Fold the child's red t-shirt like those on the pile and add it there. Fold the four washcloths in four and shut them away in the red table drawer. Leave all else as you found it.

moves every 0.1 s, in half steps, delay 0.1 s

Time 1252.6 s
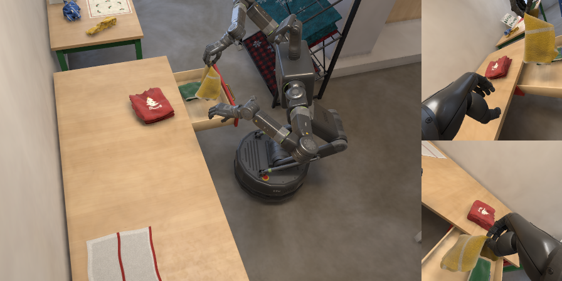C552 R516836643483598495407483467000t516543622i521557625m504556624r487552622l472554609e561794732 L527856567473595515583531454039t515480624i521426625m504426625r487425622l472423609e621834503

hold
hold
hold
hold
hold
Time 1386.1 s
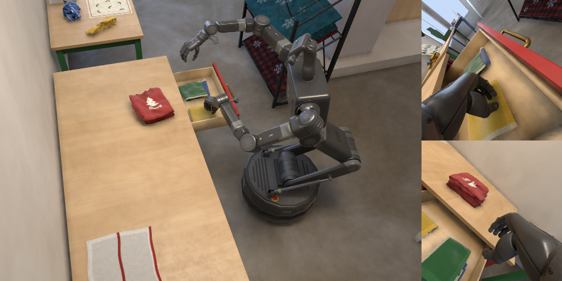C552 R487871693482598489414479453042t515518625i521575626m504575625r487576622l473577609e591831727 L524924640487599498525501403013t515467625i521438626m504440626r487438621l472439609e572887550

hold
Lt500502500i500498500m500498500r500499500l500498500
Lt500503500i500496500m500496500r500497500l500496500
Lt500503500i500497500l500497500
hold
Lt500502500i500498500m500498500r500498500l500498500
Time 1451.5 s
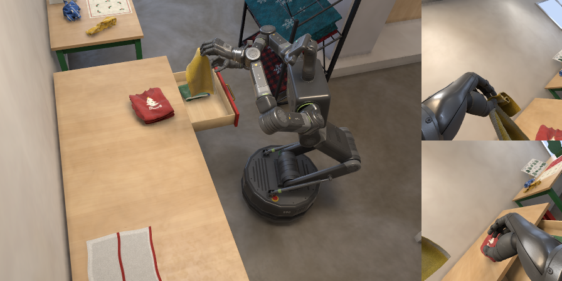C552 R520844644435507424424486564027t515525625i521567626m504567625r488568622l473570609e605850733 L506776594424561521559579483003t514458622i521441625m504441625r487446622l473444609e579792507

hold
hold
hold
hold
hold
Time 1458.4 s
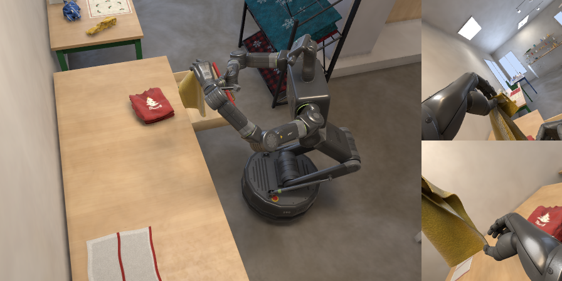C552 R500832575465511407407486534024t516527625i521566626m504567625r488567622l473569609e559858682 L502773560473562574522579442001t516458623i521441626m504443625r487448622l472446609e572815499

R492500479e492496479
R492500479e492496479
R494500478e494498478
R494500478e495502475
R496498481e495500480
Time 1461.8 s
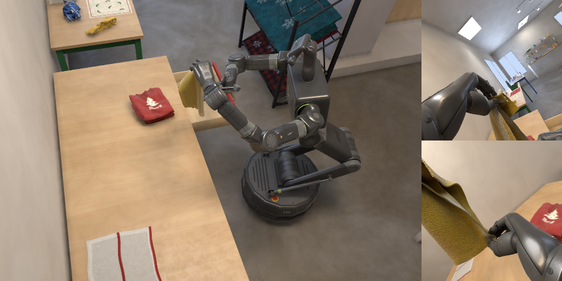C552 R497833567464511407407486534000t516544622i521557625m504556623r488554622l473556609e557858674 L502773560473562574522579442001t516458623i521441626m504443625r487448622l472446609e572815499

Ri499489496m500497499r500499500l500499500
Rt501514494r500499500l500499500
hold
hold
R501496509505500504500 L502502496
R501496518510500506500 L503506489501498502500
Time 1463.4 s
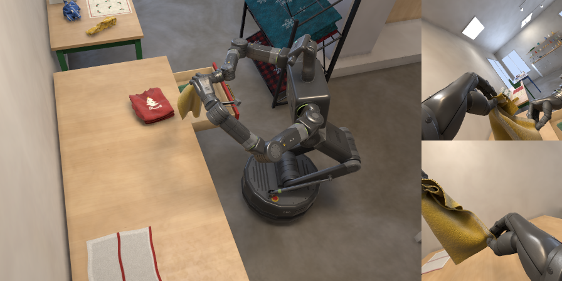C552 R497828582459540418414454522000t516545622i520557625m504555624r488552622l473554609e559839690 L501784548468560574523580445001t516458623i521441626m504443625r487448622l472446609e578825489

R502478531529500513500e512448525 L503528494503498501500
R502476531527500514500e513450522 L502528496503496501500
R503476529527500514500 L503530501
R503472529528500516500 L502530503500496500500
R504468527529500513500 L504532502500496500500
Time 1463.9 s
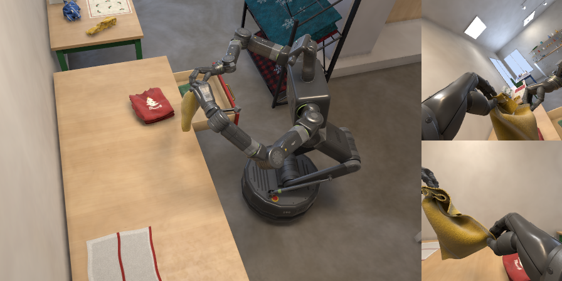C552 R496824589453553429420441509000t516545622i520557625m504555624r488552622l473554609e562827696 L501791547466558574524581447001t516458623i521441626m504443625r487448622l472446609e580831485

R504464527529502513500 L504534502501496502500
R503462526529502513500 L502536503501496502500
R503460526528500516500 L502536503503496501500
R503456526527500514500e519448509 L501538506e515520489
R503452526527500514500e520444507 L501540506500496500500
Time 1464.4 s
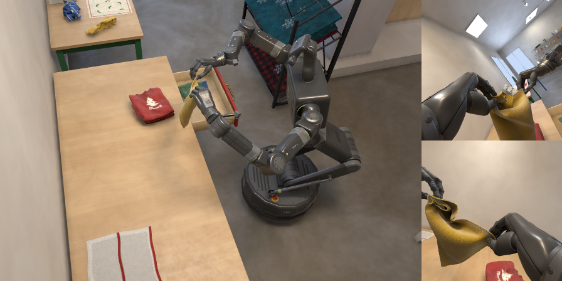C552 R496816596445562444428431494000t516545622i520557625m504555624r488552622l473554609e566815699 L501800547463557573526582449001t516458623i521441626m504442625r487448622l472446609e584837482

R504450523527500514500e523444503 L501540509501496502500
R506450522529500513500 L501542509501496502500
R505446520529500513500 L500542512501496502500
R505446520527500514500 L499540514
R506454518521500513500 L501534513500498500500
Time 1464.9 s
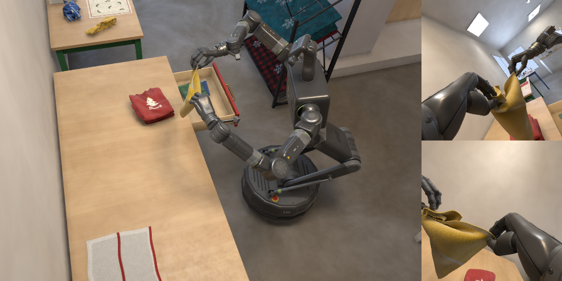C552 R496804602438567459437426476000t516545622i520557625m504555624r488552622l473554609e572803700 L500811549460556573527583450001t516458623i521441626m504442625r487448622l472446609e587843480

R504466514517502509500 L499526510502498499500
R502480508 L501512506
R502490503504500502500
R502496503
L501498502
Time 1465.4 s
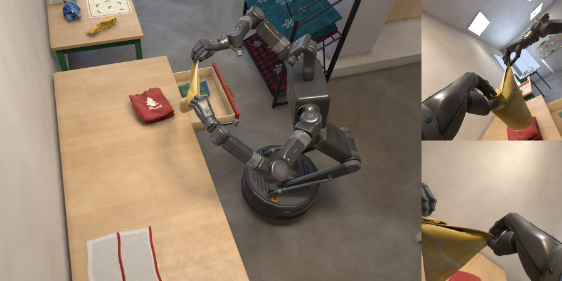C552 R497798604434567466441426469000t516545622i520557625m504555624r488552622l473554609e574799700 L500816550460556573527583451001t516458623i521441626m504442625r487448622l472446609e588845480

hold
hold
hold
hold
hold
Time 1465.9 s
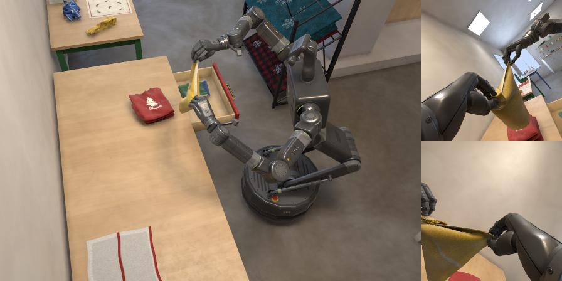C552 R497798604434567466441426469000t516545622i520557625m504555624r488552622l473554609e574799700 L500816550460556573527583451001t516458623i521441626m504442625r487448622l472446609e588845480

hold
hold
hold
hold
hold
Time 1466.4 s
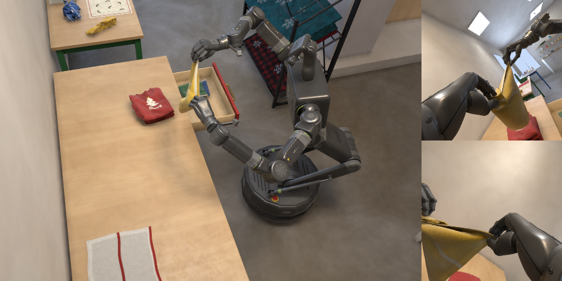C552 R497798604434567466441426469000t516545622i520557625m504555624r488552622l473554609e574799700 L500816550460556573527583451001t516458623i521441626m504442625r487448622l472446609e588845480

hold
hold
Lt501488495
Lt500493498i500508498m500503499r500498500l500498500
L504498500t499503500i500501499m500499500r500493500l500494500
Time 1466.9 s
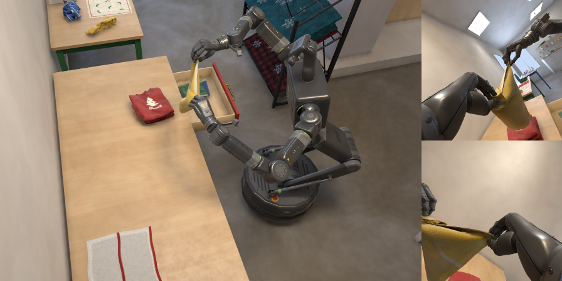C552 R497798604434567466441426469000t516545622i520557625m504555624r488552622l473554609e574799700 L500816550460556573527583451001t516458623i521441626m504442625r487448622l472446609e588845480

Lt499508501i500498499m500497500r500492499l500493500
R502496503 Lt499509501m500497500r500493500l500494500
Lt499507501l500495500
Lt500505501i500497501m500497500r500496500l500495500
L503500501t500503500i500497501m500497500r500496500l500495500
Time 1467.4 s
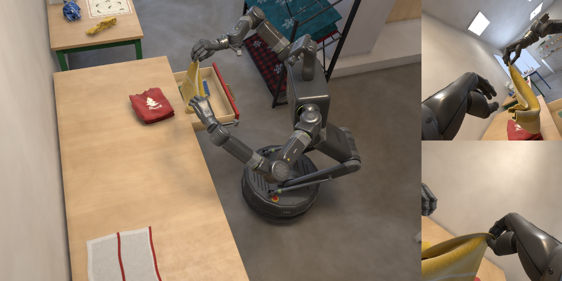C552 R497798604434567466441426469000t516545622i520557625m504555624r488552622l473554609e574799700 L500816550460556573527583451013t515467624i521439625m504439625r487439622l472438609e588845480

R502496503 Lt500503500i500496500m500496500r500496500l500496500
R502494503 L503500501t500504500i500495500m500495500r500495500l500495500
R501494506 L501500502t500502500i500498500m500498500r500498500l500498500
R501494506 L501502502t500506500i500495500m500495500r500495500l500495500
R501492506 L502502503502498499500r500496500
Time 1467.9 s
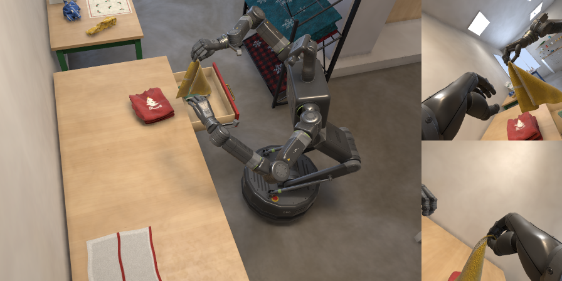C552 R496798605434567466441426469000t516545622i520557625m504555624r488552622l473554609e574799700 L500817550460556573527583451023t515472625i521434626m504434625r487433622l472431609e588846480

R501490506499504503500 L504504502509494492500t500504500
R502488508498506504500 L506508503518490483500
R502486508498506504500 L509512504523488480500
R502480511498506504500 L510514506523488480500
R501476513499506505500e506488499 L513518506523488480500
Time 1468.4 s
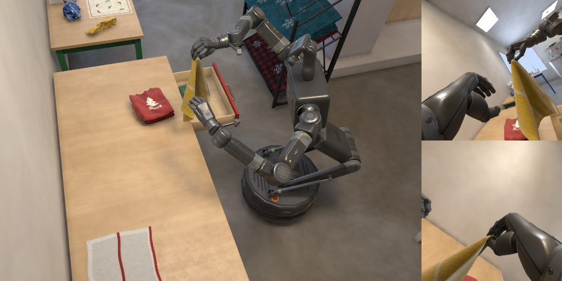C552 R496796606432565467441424472000t516545622i520557625m504555624r488552622l473554609e574799700 L501819550461552576538584461032t515477624i521430625m504430625r487429622l472428609e591847478

R499474514499508505500 L514520508522490478500e525514488
R500474516499508505500 L515522510522490478500
R499476514498508504500 L515522510523488480500
R499474514497506506500 L515522510523488480500
R501476513497506506500 L518522511523488480500e526506489
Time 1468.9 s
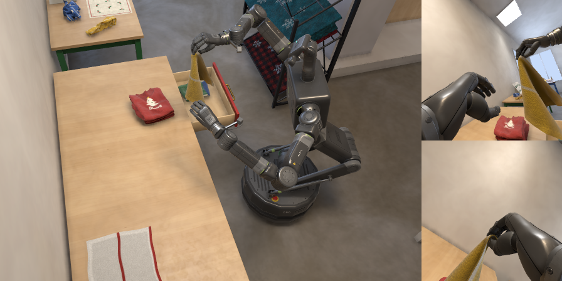C552 R495790609427562471443422476000t516545622i520557625m504555624r488552622l473554609e576797700 L504824552462544581555581482032t515477624i521430625m504430625r487429622l472428609e598850474

R503480512499506505500 L518520511522490478500
R502482511498508504500 L516520512522490478500
R502486508499508503500 L515520514522488478500
R502488508499508503500 L514518515523488480500t500499500r500501500
R502488508499506503500 L515516517523488480500
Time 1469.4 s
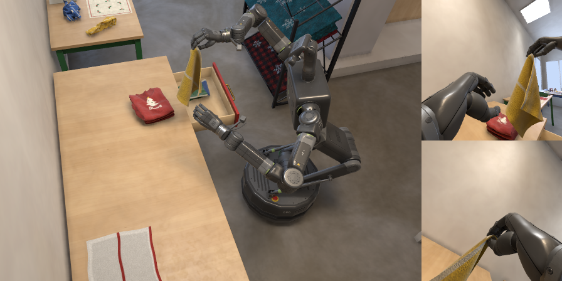C552 R495786611423559474444419481000t516545622i520557625m504555624r488552622l473554609e576796700 L507829554461535585570571503032t515477624i521430625m504430625r487429622l472428609e604848471

R502488508498506501500 L515516517524488477500i500501500m500501500l500501500
R501488506498508501500 L514516520524488477500
R501488506501508502500 L514518520522488478500
R503488505501508502500 L514520524522488478500t500499500
R502490508499508503500 L513518527522488478500r500501500
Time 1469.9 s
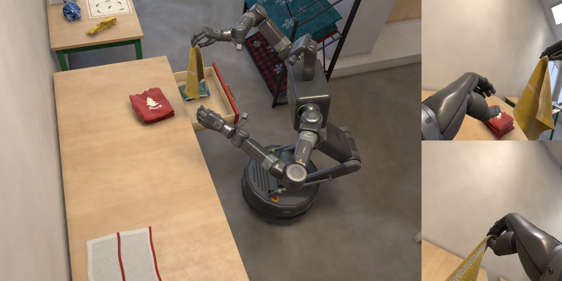C552 R495783613421558479444418485000t516545622i520557625m504555624r488552622l473554609e576794698 L510834558457525587581554524030t515476624i521431625m504431625r487430622l472428609e606839469

R503490505498508501500 L513518530524488477500i500501500m500501500l500501500
R501492506498506501500 L513518530524488477500t500498500r500501500e479494508
R503492505501506502500 L514518531524490477500t500499500e474474511
R503494505501508502500 L515518533523490480500e464448518
R504494502499508503500 L516516535523488480500i500501500m500501500r500501500l500501500e456422528
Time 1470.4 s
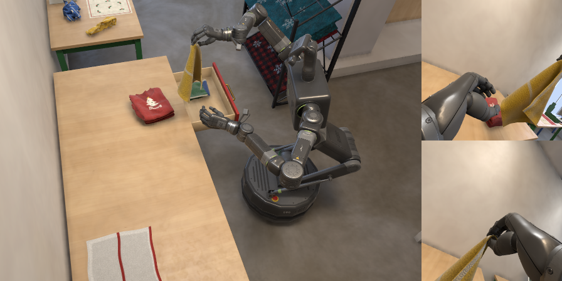C552 R495781614419557483445418488000t516545622i520557625m504555624r488552622l473554609e576793697 L512838565453516587586531541027t515474624i521432625m504432625r487431621l472429609e602836471

R504496502498506501500 L513514530521488481500e459412529
L507508517e473436525
R502496503500502500500 Le490474511
R503496501 L503498501499500498500
hold
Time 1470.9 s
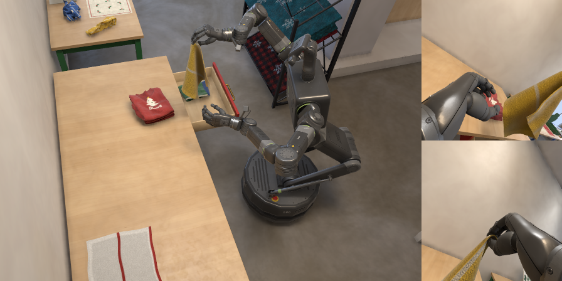C552 R495781614418556486445417491000t516545622i520557625m504555624r488552622l473554609e576792696 L514841570448510585585514550026t515474625i521433625m504433625r487432621l472430609e594821476

hold
hold
hold
hold
hold
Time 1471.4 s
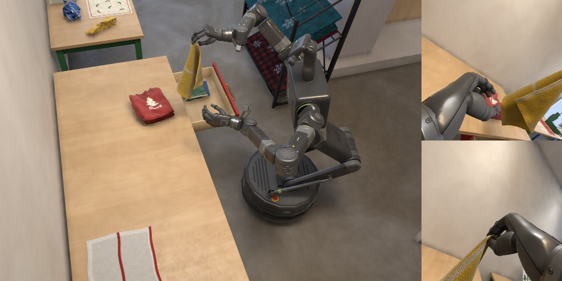C552 R495781614418556487445417491000t516545622i520557625m504555624r488552622l473554609e576792696 L514841570448511585585514550026t515474625i521433625m504433625r487432621l472430609e595821476

hold
hold
hold
hold
hold
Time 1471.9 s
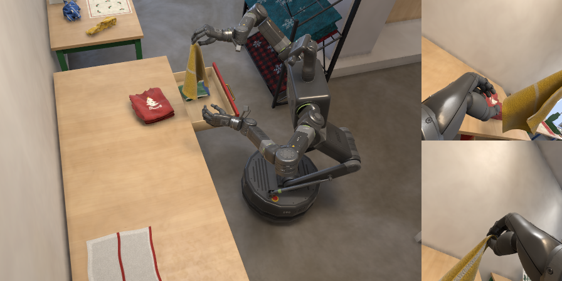C552 R495781614418556487445417491000t516545622i520557625m504555624r488552622l473554609e576792696 L514841570448511585585514550026t515474625i521433625m504433625r487432621l472430609e595821476

hold
hold
hold
hold
hold
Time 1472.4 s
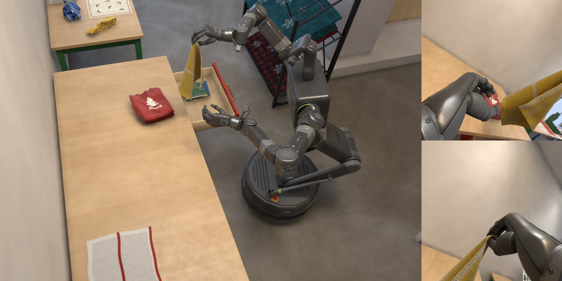C552 R495781614418556487445417491000t516545622i520557625m504555624r488552622l473554609e576792696 L514841570448511585585514550026t515474625i521433625m504433625r487432621l472430609e595821476

hold
hold
hold
hold
hold
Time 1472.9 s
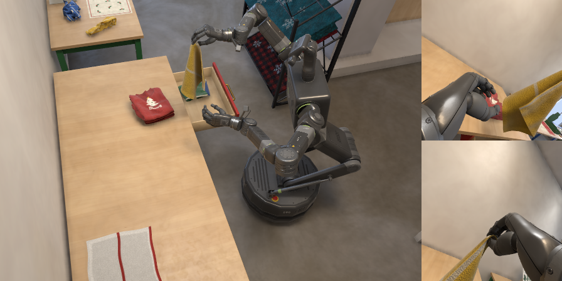C552 R495781614418556487445417491000t516545622i520557625m504555624r488552622l473554609e576792696 L514841570448511585585514550026t515474625i521433625m504433625r487432621l472430609e595821476

hold
hold
hold
hold
hold
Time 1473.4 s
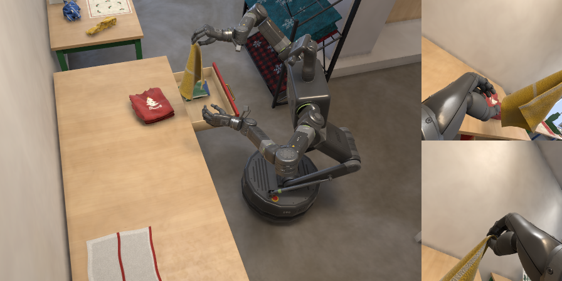C552 R495781614418556487445417491000t516545622i520557625m504555624r488552622l473554609e576792696 L514841570448511585585514550026t515474625i521433625m504433625r487432621l472430609e595821476

hold
hold
hold
hold
hold
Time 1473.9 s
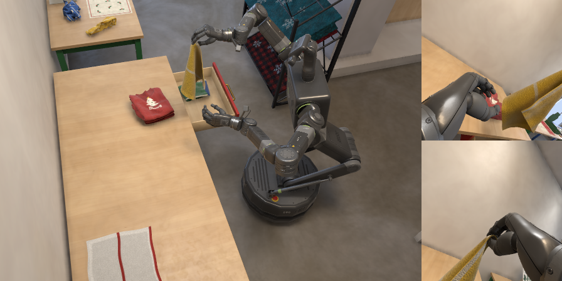C552 R495781614418556487445417491000t516545622i520557625m504555624r488552622l473554609e576792696 L514841570448511585585514550026t515474625i521433625m504433625r487432621l472430609e595821476

hold
hold
hold
hold
hold
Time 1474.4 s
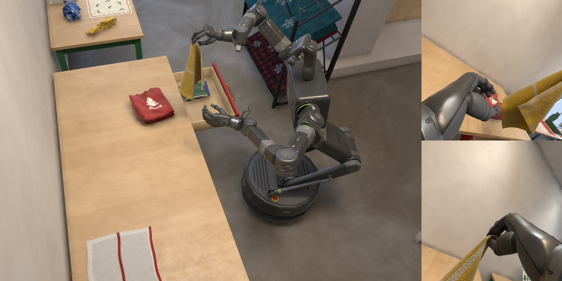C552 R495781614418556487445417491000t516545622i520557625m504555624r488552622l473554609e576792696 L514841570448511585585514550026t515474625i521433625m504433625r487432621l472430609e595821476

hold
hold
hold
hold
hold
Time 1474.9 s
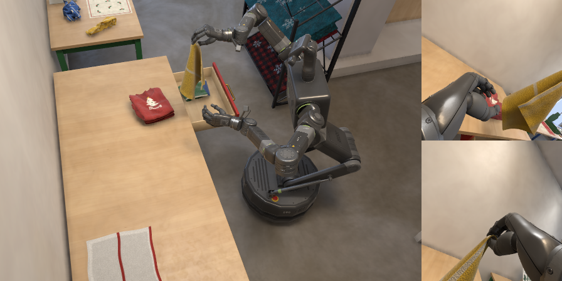C552 R495781614418556487445417491000t516545622i520557625m504555624r488552622l473554609e576792696 L514841570448511585585514550026t515474625i521433625m504433625r487432621l472430609e595821476

hold
hold
hold
hold
hold
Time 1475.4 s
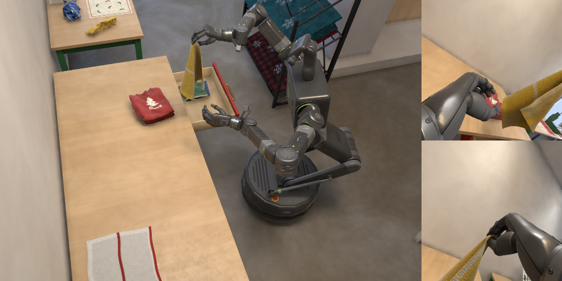C552 R495781614418556487445417491000t516545622i520557625m504555624r488552622l473554609e576792696 L514841570448511585585514550026t515474625i521433625m504433625r487432621l472430609e595821476

hold
hold
hold
hold
hold
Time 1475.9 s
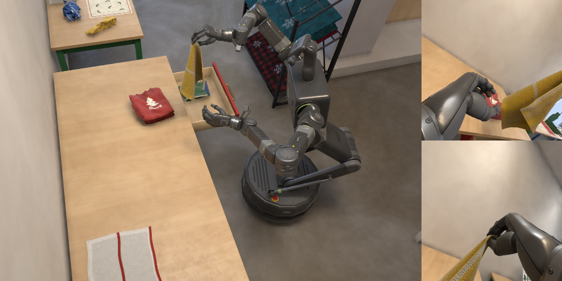C552 R495781614418556487445417491000t516545622i520557625m504555624r488552622l473554609e576792696 L514841570448511585585514550026t515474625i521433625m504433625r487432621l472430609e595821476

hold
hold
hold
hold
hold
